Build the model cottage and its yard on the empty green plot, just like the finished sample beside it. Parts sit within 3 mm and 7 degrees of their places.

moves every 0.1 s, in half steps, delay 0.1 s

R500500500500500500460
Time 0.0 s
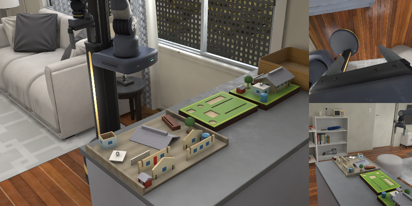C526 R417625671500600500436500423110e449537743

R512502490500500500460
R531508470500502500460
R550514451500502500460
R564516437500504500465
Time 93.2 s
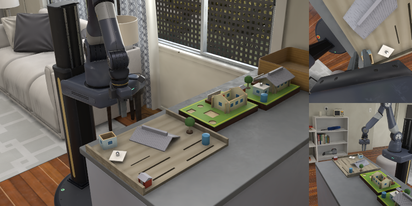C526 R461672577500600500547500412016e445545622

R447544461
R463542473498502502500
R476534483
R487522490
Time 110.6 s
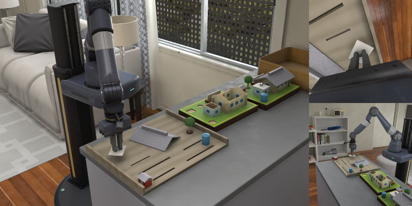C526 R462684546500600500419500441012e449561600

R535410527500486500500
R549424539500484500500
R564446549500482500500
R575464555500482500500
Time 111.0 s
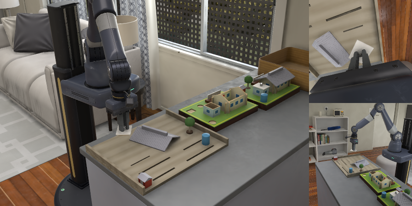C526 R473667554500600499427499431012e451552613

R579482559502482500500
R582490562502480500500
R582496562500480498500
R581496561500480498500
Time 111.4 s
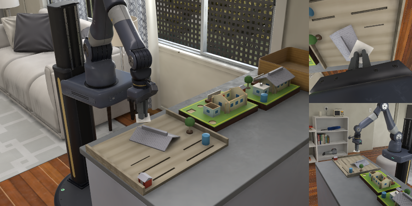C526 R491665568500600499438499421012e459549621

R581498561500480500500
R581498561500478500500
R581498559500478498500
R581498559502480498500
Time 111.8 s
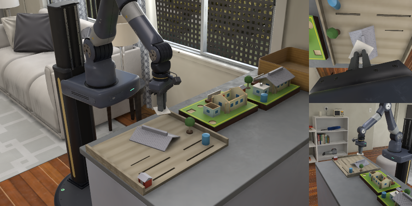C526 R509664581500600499452499412012e466549627

R582500562502480498500
R581502561500480498500
R579500561500480500500
R581500561500480500500
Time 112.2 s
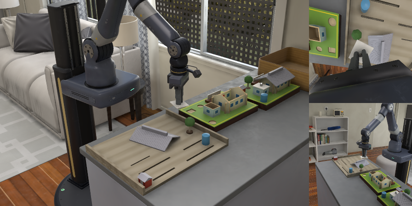C526 R527665595500600499466499406012e475551632

R582502562500480498500
R581502559500482498500
R581502559500482500500
R581504561500484500500
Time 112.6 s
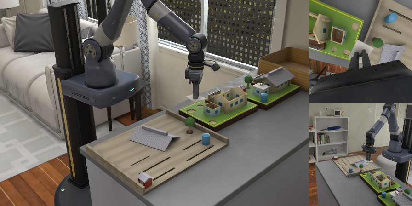C526 R546665609500600499480499402012e485555638

R577506559502486498500
R566516549502488498500
R544536534500490498500
R520550517
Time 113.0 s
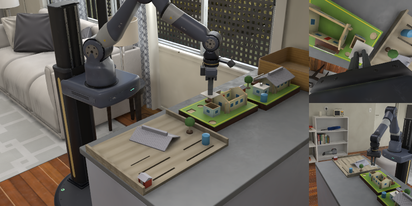C526 R560670619500600500489500401012e495562641

R503544504
R498528500
R498512500
hold
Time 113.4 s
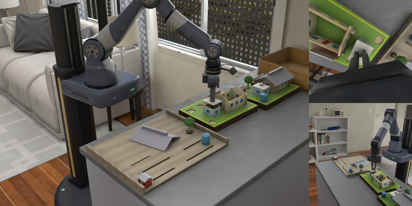C526 R561677620501600500490500401012e498565641

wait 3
R496496499
hold
R496496497
hold
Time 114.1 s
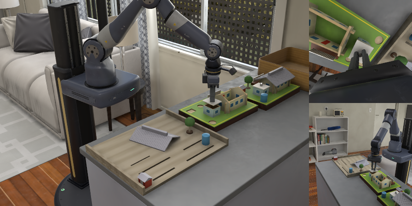C526 R561677620501600500490500401012e498565641

hold
hold
R500506502501502494500
R502512502499502490500
R500510502500502488500
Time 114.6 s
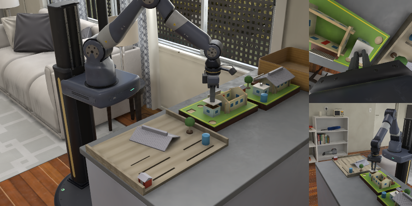C526 R561678620503600500489500401012e498565641

R498506502499502490500
R496506499
R498506500500500498500
R496504499
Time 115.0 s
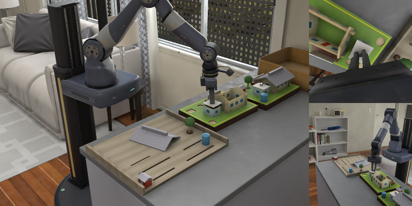C526 R561680620509600499488500401012e497564640

R492502499
R492500501
R494498501500500502500
R496498499501500506500
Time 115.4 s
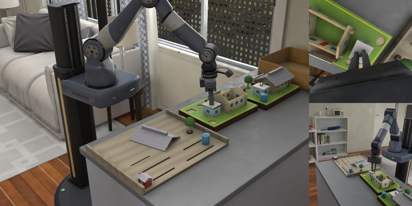C526 R560681620509600500488501401012e497564640

R498500500501500508500
R498502500501500510500
R500504500501500508500
R500506500499500506500
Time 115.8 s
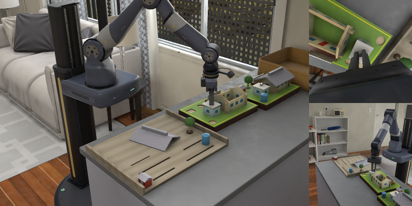C526 R560681620502600500488500401012e499567640

R500506500
R500504500
hold
R498502500500500498500
